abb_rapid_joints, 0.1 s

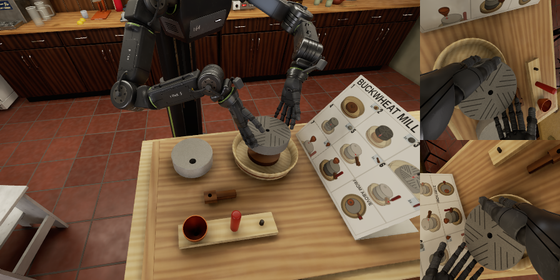R joints 13 40 -20 121 42 -68 138, 521 -161 213, 50 82 -28, 34 -49 -81, 42, tips 58 73 73, 28 122 80, 5 133 81, -19 127 75, -41 104 69. L joints 66 19 -77 83 82 -53 129, 544 -111 224, -10 -96 -25, -33 -20 92, 42, tips 58 -74 73, 29 -123 78, 4 -133 80, -20 -126 76, -41 -103 70. Torso joints 835. Base. Camera 753 -616 633, -49 48 -73, 71 70 -2
T_ROB_R: MoveAbsJ [12.6,40.2,-19.5,121.0,41.6,-67.6,137.8], vmax, fine, tool0;
T_ROB_R: g_MoveTo 41.5;
T_ROB_R: Set_thumb [58.2,73.1,73.0];
T_ROB_R: Set_index [28.5,121.8,79.6];
T_ROB_R: Set_middle [5.0,132.6,81.0];
T_ROB_R: Set_ring [-19.4,126.7,74.9];
T_ROB_R: Set_little [-41.4,104.2,68.5];
T_ROB_L: MoveAbsJ [65.8,18.9,-76.6,82.7,82.1,-53.1,129.1], vmax, fine, tool0;
T_ROB_L: g_MoveTo 41.7;
T_ROB_L: Set_thumb [57.9,-73.8,73.1];
T_ROB_L: Set_index [29.1,-122.7,77.9];
T_ROB_L: Set_middle [4.4,-133.4,79.8];
T_ROB_L: Set_ring [-20.1,-125.7,76.2];
T_ROB_L: Set_little [-41.4,-103.4,69.6];
Set_torso [835.1];
Set_base [0.0,0.0,0.0];

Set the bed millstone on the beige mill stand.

T_ROB_R: MoveAbsJ [12.1,38.9,-19.3,120.3,44.1,-63.8,136.3], vmax, fine, tool0;
T_ROB_R: g_MoveTo 26.3;
T_ROB_R: Set_thumb [58.0,73.3,72.9];
T_ROB_R: Set_index [28.6,123.5,76.6];
T_ROB_R: Set_middle [2.8,105.1,104.4];
T_ROB_R: Set_ring [-14.1,99.4,99.2];
T_ROB_R: Set_little [-41.5,104.5,68.6];
T_ROB_L: MoveAbsJ [55.4,15.4,-62.7,82.8,76.0,-58.4,125.7], vmax, fine, tool0;
T_ROB_L: g_MoveTo 26.8;
T_ROB_L: Set_thumb [58.1,-74.0,73.1];
T_ROB_L: Set_index [29.1,-122.6,78.1];
T_ROB_L: Set_middle [0.3,-105.3,104.0];
T_ROB_L: Set_ring [-12.8,-99.8,99.2];
T_ROB_L: Set_little [-41.2,-103.6,69.1];
Set_base [0.0,0.1,0.0];
